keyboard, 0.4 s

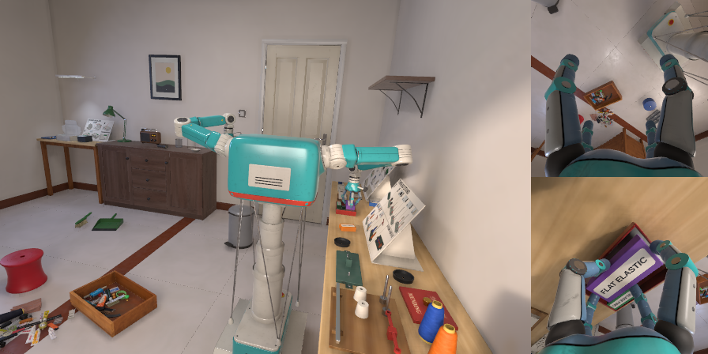R 528 535 1556, -1 100 0, -97 -1 24, 43, tips 0 -26 122, 59 0 123, 0 31 124, -55 0 123. L -221 317 1767, 0 100 0, 97 0 -25, 126, tips 0 73 123, 73 0 123, 0 -73 123, -73 0 123. Base. Camera 1373, 1 25 97, 100 -5 0

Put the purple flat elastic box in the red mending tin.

R> d3 f6 s1 x15
